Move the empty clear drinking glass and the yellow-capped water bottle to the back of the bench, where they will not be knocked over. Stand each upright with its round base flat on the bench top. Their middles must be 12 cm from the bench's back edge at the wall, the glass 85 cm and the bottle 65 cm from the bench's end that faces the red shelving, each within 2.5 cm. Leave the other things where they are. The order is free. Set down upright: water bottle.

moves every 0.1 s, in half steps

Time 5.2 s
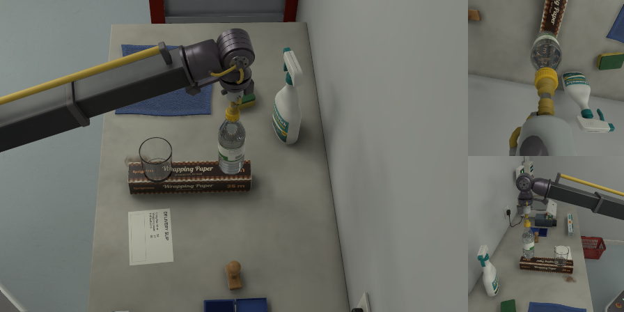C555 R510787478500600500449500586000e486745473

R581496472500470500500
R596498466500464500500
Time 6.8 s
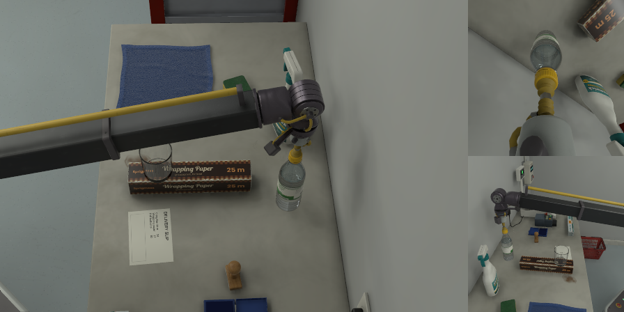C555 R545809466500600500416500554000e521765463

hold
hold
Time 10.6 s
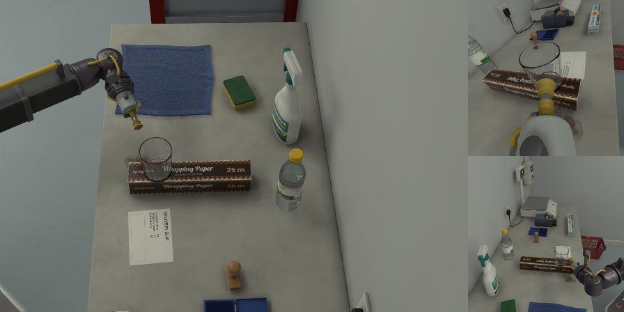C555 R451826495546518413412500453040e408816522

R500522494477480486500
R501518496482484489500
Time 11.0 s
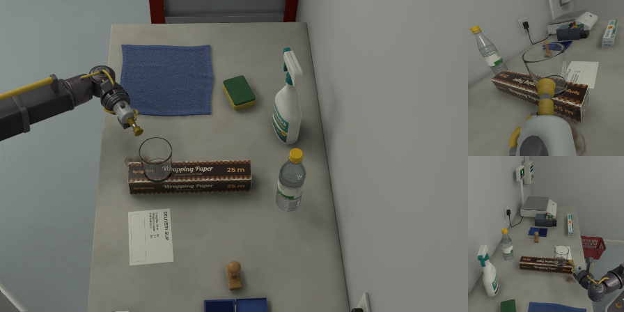C555 R451830494557502418418500443040e403826519

hold
hold
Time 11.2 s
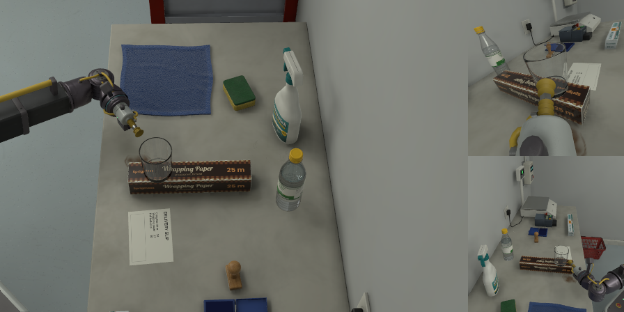C555 R451830494558500419419500442040e403826518

hold
R506500492500500500460
R511500482
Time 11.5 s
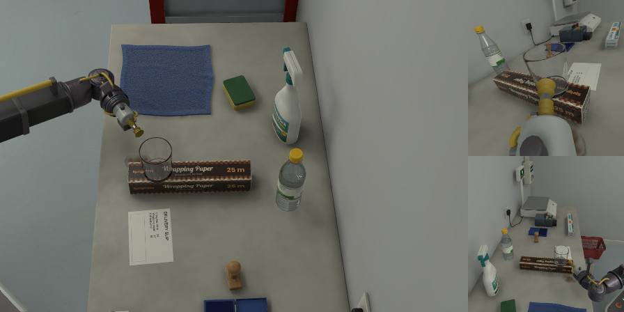C555 R452830493558500419419500442040e403826518

R520500471
R523500466
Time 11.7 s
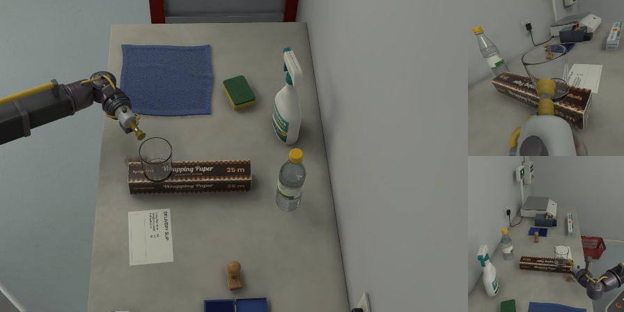C555 R453830490558500419419500442000e405826516

R521500468
R516500478
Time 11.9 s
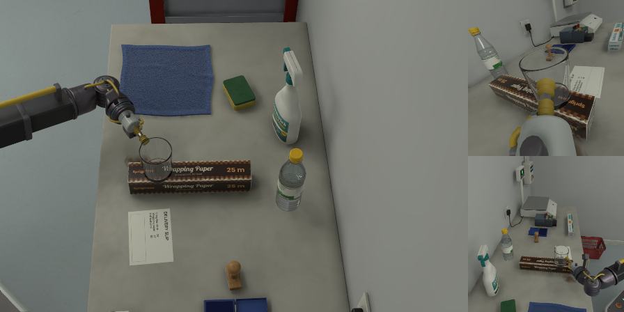C555 R456830487558500419419500442000e407826513

R510500486
R507500489
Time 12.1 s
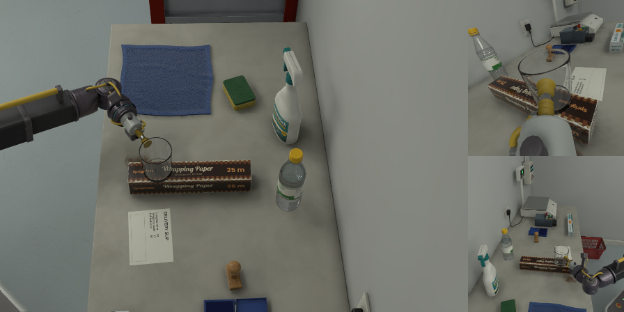C555 R457830486559500419419500441000e408827512

hold
hold
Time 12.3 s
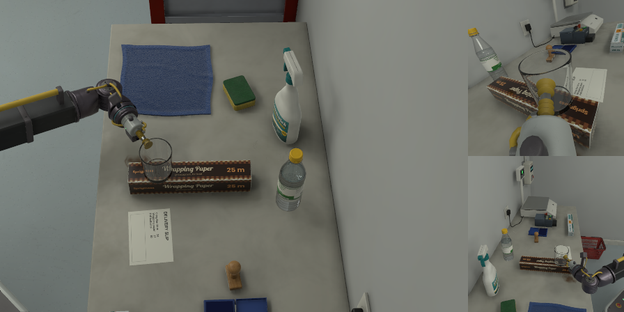C555 R457830485559500419419500441000e408827511

hold
R500492500
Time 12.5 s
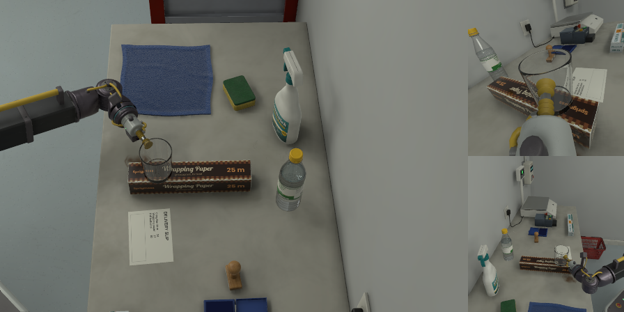C555 R457830485559500419419500441000e408827511

R500486500
R499482498
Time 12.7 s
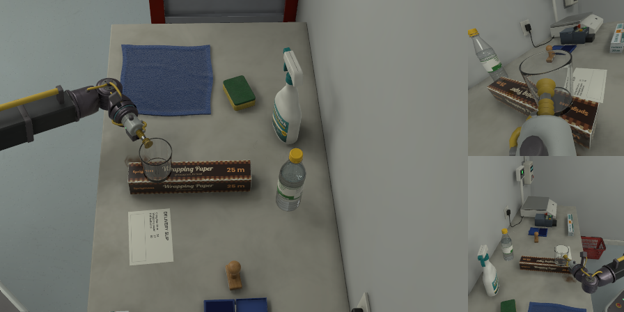C555 R457829485558501419419500442000e408825511

R499484498499500498500
R500488500
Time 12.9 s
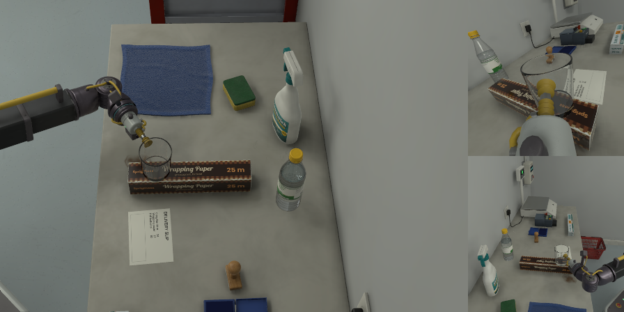C555 R457828485558501419419500442000e408824511

hold
R498496501
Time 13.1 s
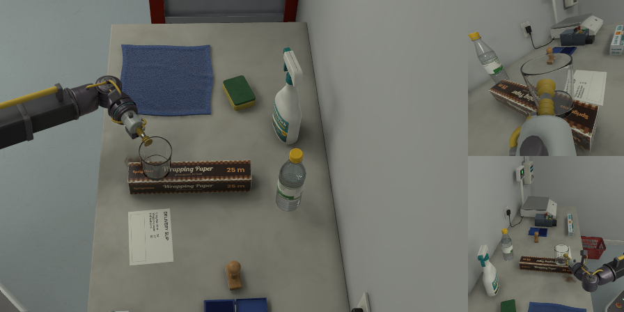C555 R457827485558500419419500442000e408824511

hold
hold
hold
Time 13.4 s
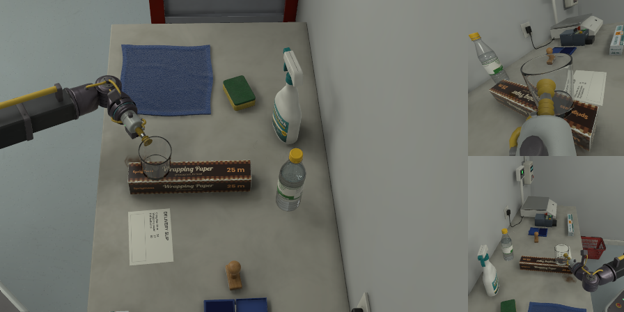C555 R457827485558500419419500442000e408824511

R503490497
R508480493
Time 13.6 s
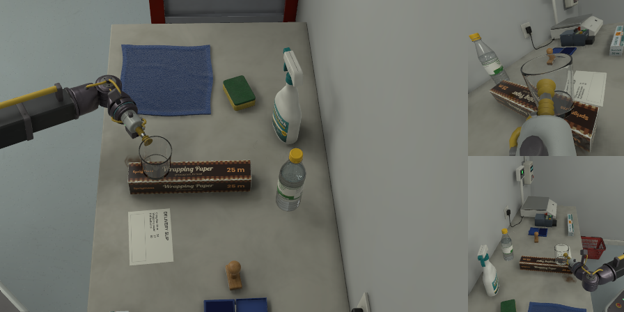C555 R458826485558500419419500442000e408823511

R525474480500498500500
R542476466500494500500
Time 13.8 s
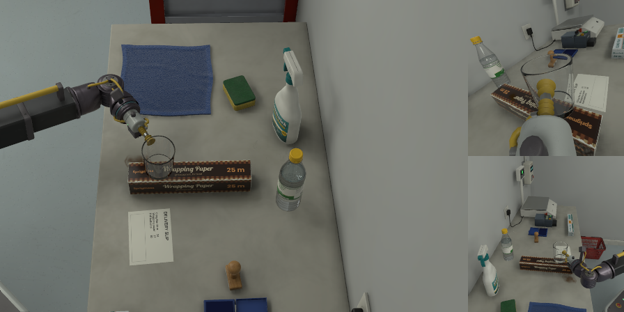C555 R461824482559501419419500441000e410821509

R562484451497490499500
R578492440497490499500
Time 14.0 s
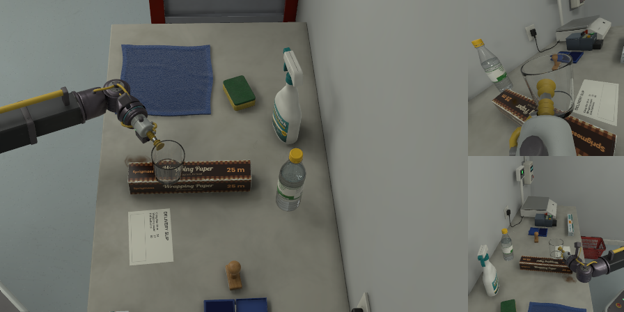C555 R467822477562500421421500438000e414820505

R587498435500490500500
R588498433500488500500
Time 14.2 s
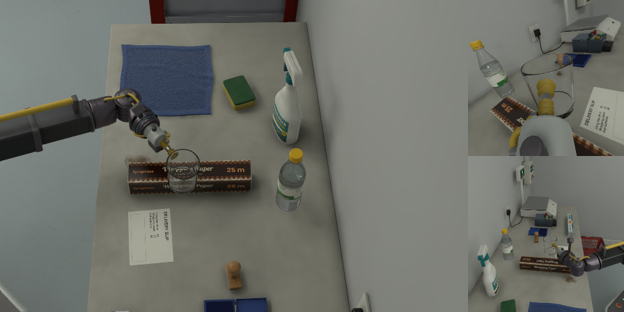C555 R477822470564500424424500436000e421820499

R588498433500488500500
R588498433500488500500
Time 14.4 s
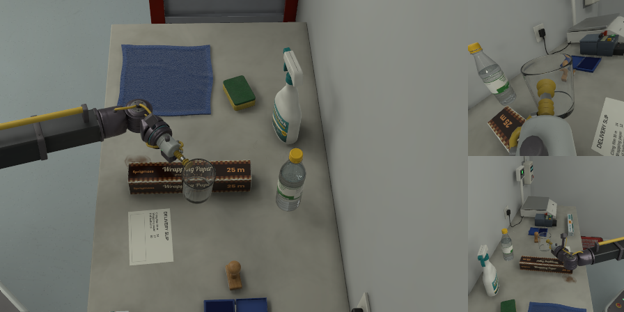C555 R485822464567500426426500433000e428820492

R590500432500488500500
R589500430499488498500
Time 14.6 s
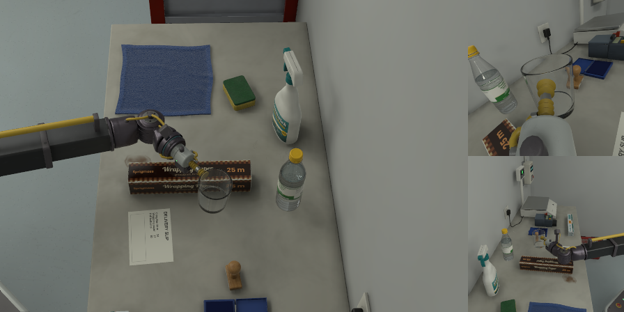C555 R495822456570500429429500430000e435819485

R587498431499488498500
R588498433498488501500
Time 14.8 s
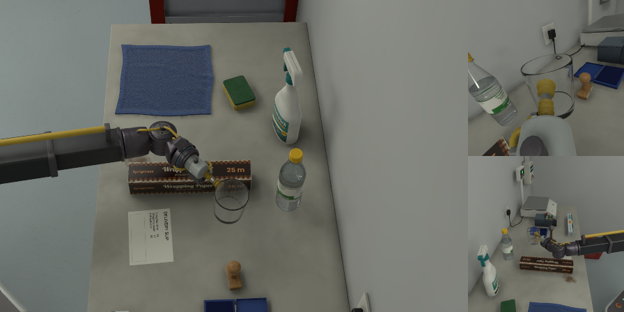C555 R504822449573500432432500427000e442820478

R588498433498488501500
R588500433500488500500
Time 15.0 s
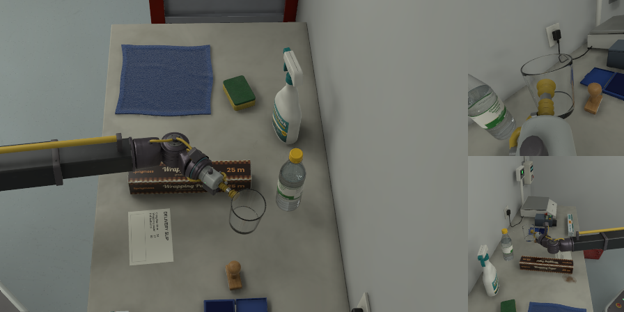C555 R513822443576500435435500424000e450820470

R588502433500490500500
R586506433500490500500
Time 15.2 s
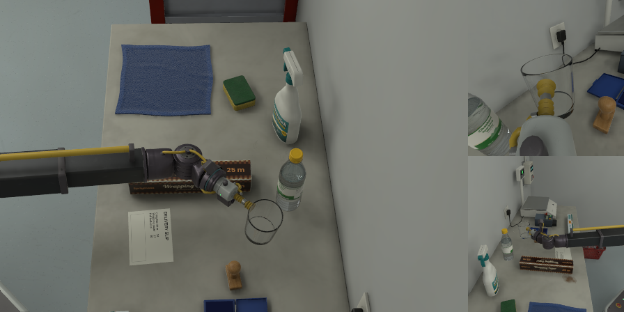C555 R522823436578500438438500422000e458820463

R586518433499488498500
R581532437499488498500
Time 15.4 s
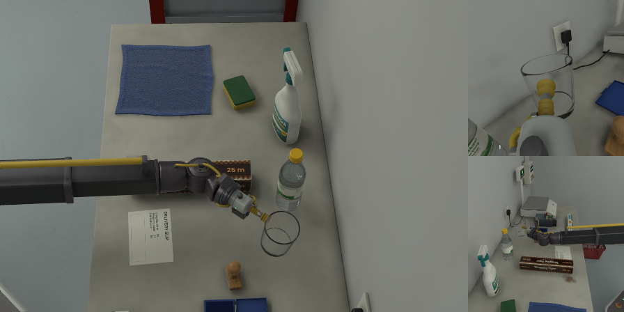C555 R531825429581500441441500419000e465822456

R569550447500492500500
R552560459500494500500
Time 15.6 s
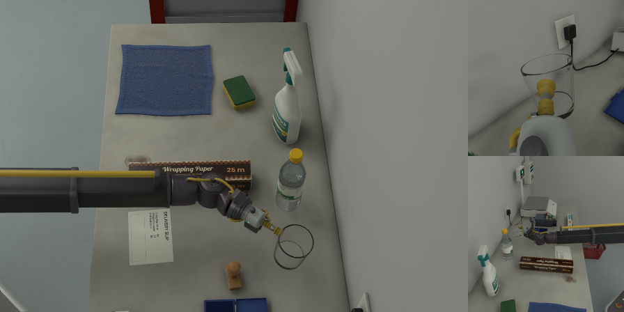C555 R538831424582500443443500418000e472826450

R531562473
R515560487
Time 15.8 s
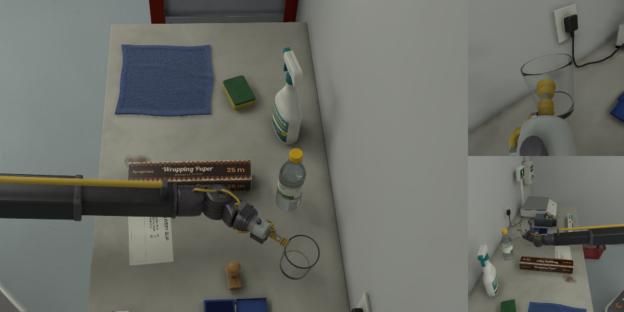C555 R541837421583500444444500417000e475832447

R505546496500498500500
R500532500
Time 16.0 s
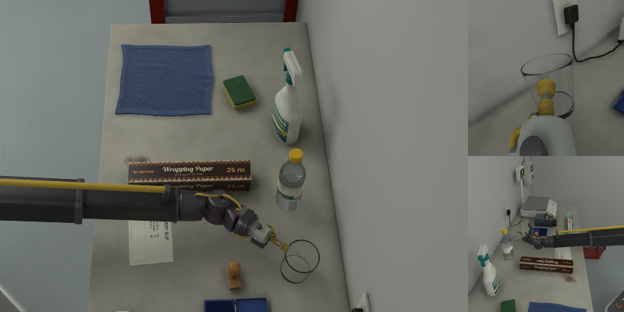C555 R541842421583500445445500417000e476837446

R496520501
R493514504
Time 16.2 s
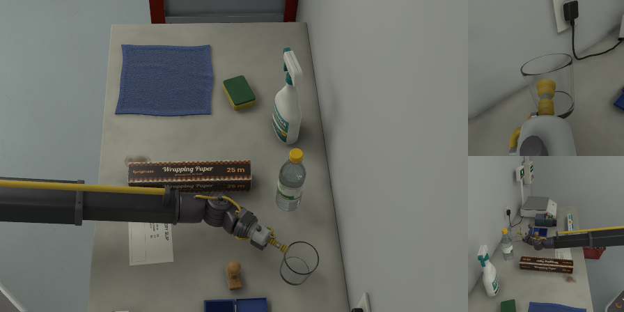C555 R541843421583500445445500417000e476839446

R491514505
R493514504
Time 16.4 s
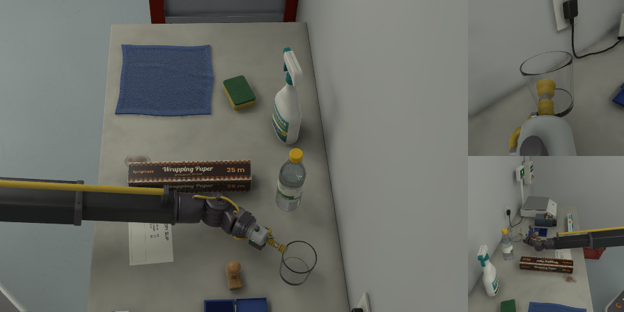C555 R540845422584500445445500416000e475840446

R497510503
hold
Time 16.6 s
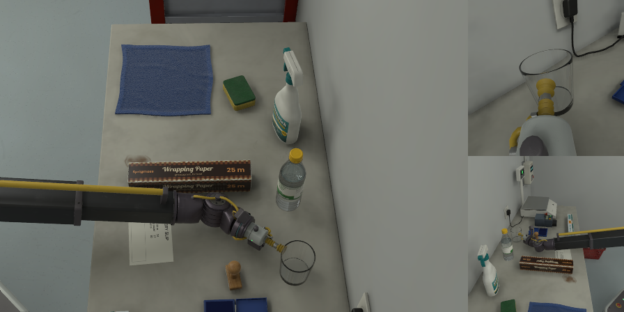C555 R539845422583499445445500417000e475841447

hold
hold
R499502498500500500530
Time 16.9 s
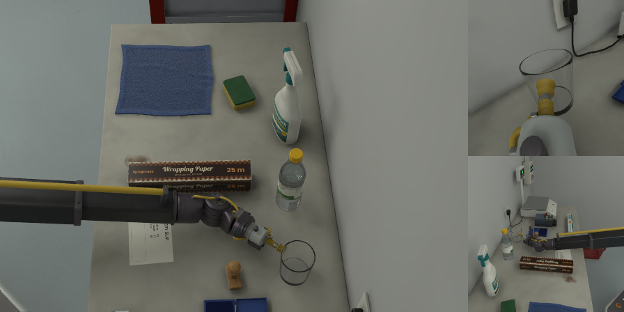C555 R539845422583500445445500417000e475841447

hold
hold
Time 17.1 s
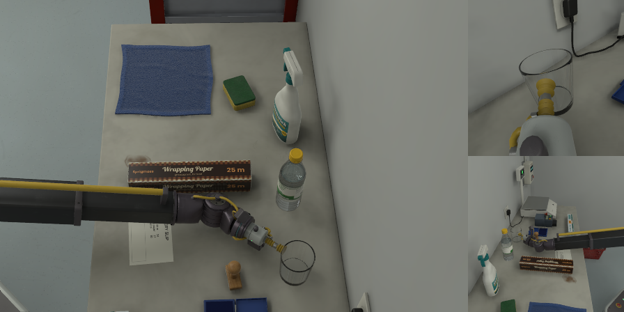C555 R539846422583499445445499417000e474841447

R502502499503500501500
hold
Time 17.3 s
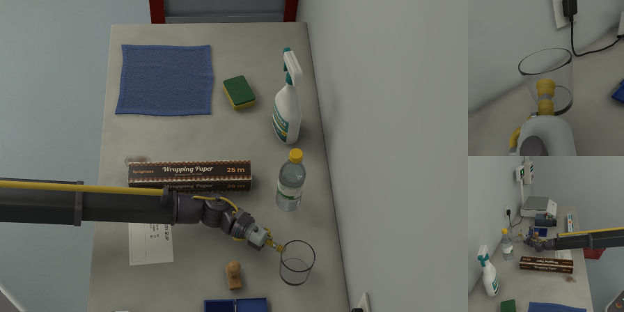C555 R539846422583499445445500417040e474841447

hold
R500498500
hold
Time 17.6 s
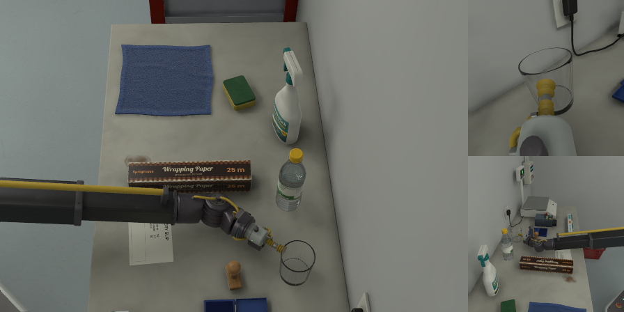C555 R539846422583500445445500417040e475841447

R496498501
R489498506
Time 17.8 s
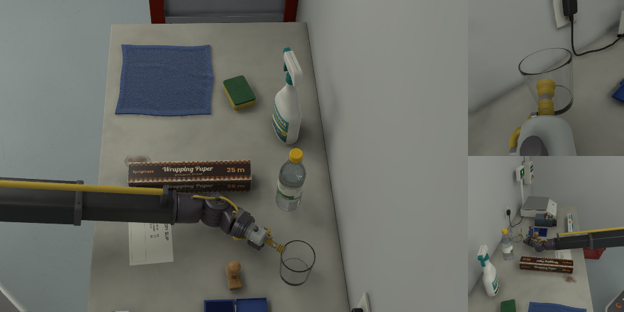C555 R539846422583500445445500417040e474841447

R481488512
R474472517
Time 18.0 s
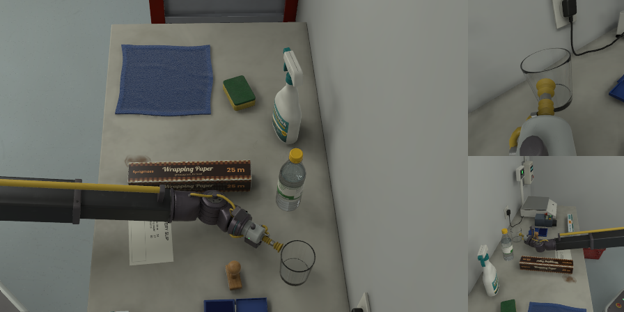C555 R537844424583500445445500417040e473840448

R472450517
R472428517
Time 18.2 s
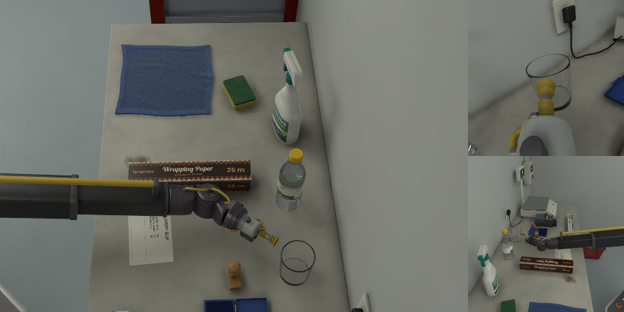C555 R534839426583500445445500417040e470836450

R478420515
R481426512
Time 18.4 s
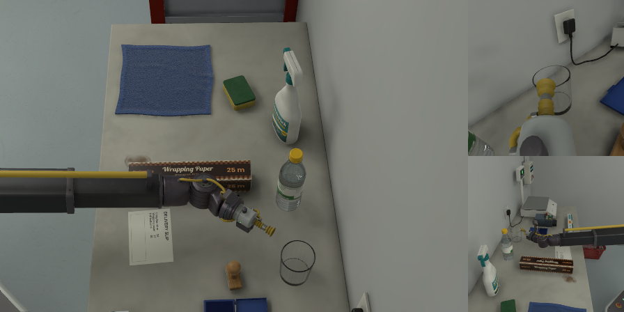C555 R532831427583500445445500417040e467829451

R488444508
R492460507
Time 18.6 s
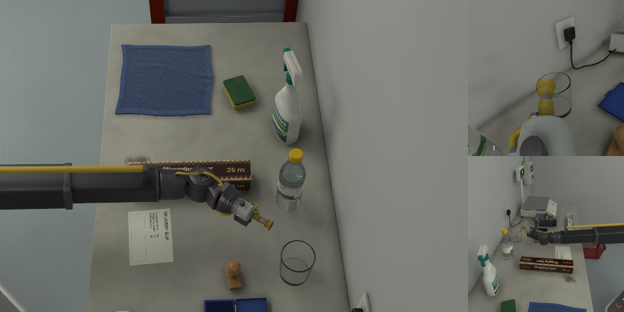C555 R530825428583500445445500417040e466823452

R495478504
hold
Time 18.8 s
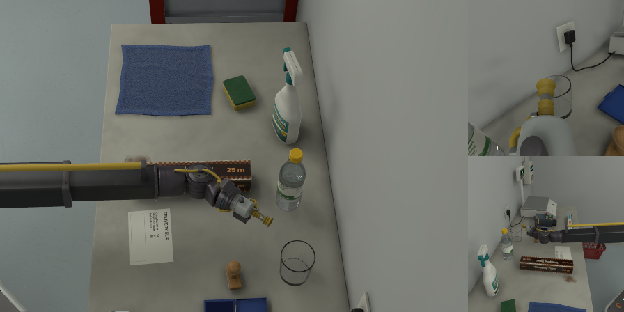C555 R530823428583500445445500417040e465821452

R500498500
hold
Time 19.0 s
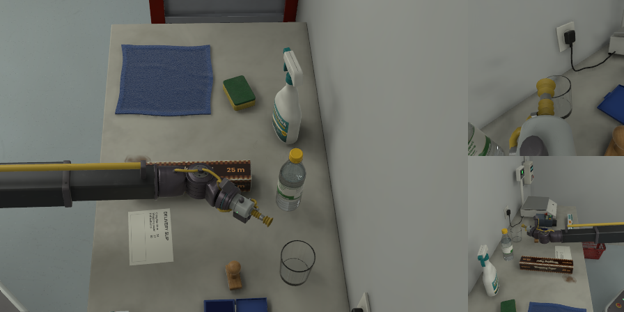C555 R530823428583500445445500417040e465821452

hold
hold
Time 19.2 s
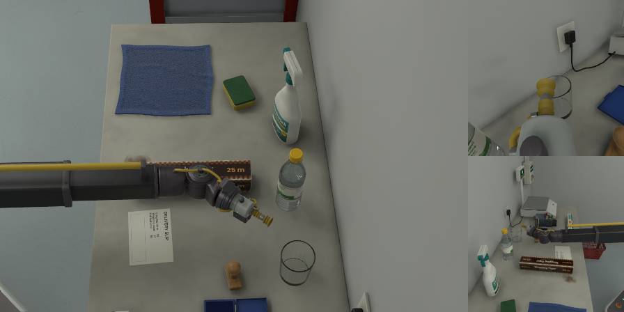C555 R530823428583500445445500417040e465821452

hold
hold
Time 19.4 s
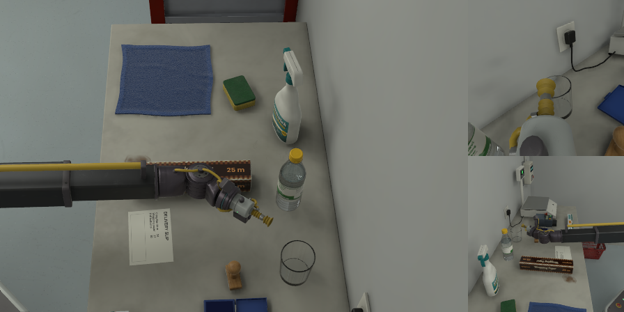C555 R530823428583500445445500417040e465821452

hold
hold
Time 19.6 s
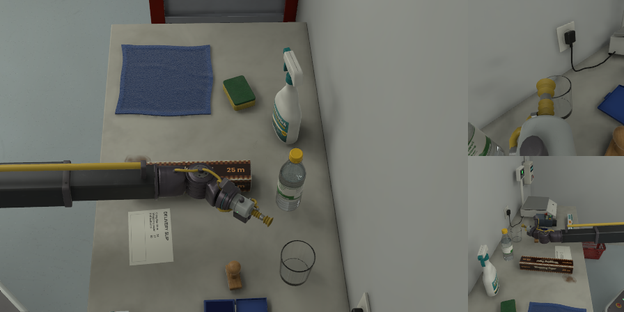C555 R530823428583500445445500417040e465821452

done
